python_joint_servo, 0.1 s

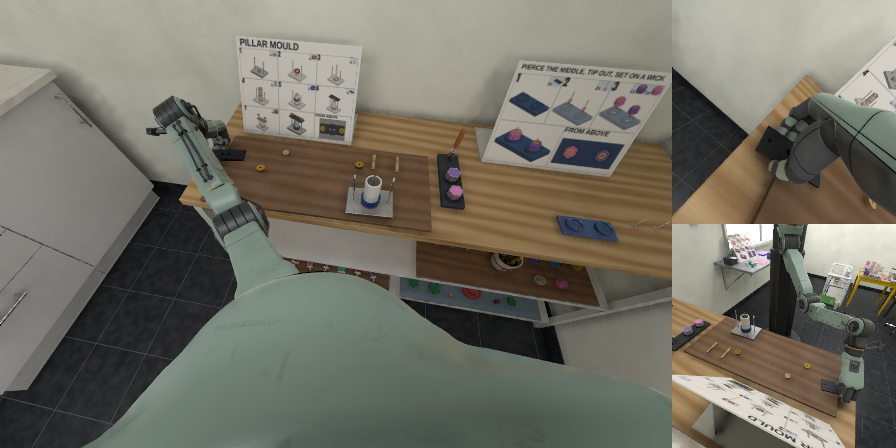R joints -24 53 58 -20 -81 33, 821 274 23, -2 1 -100, 98 -20 -2, 44, tips 20 24 148, 31 87 150, 8 88 149, -13 49 70. Torso joints 485. Camera 97 -12 629, 51 -10 -86, -19 -98 0
arm.servo_j([-0.420, 0.926, 1.018, -0.350, -1.416, 0.581])
arm.gripper.move(0.044)
arm.move_thumb(0.020, 0.024, 0.148)
arm.move_index(0.031, 0.087, 0.150)
arm.move_middle(0.008, 0.088, 0.149)
arm.move_ring(-0.013, 0.049, 0.070)
torso.move(0.485)

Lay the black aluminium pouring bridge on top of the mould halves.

arm.servo_j([-0.419, 0.928, 1.026, -0.349, -1.425, 0.577])
arm.gripper.move(0.030)
arm.move_thumb(0.022, 0.050, 0.142)
arm.move_index(0.030, 0.075, 0.147)
arm.move_middle(0.007, 0.075, 0.146)
arm.move_ring(-0.013, 0.050, 0.068)
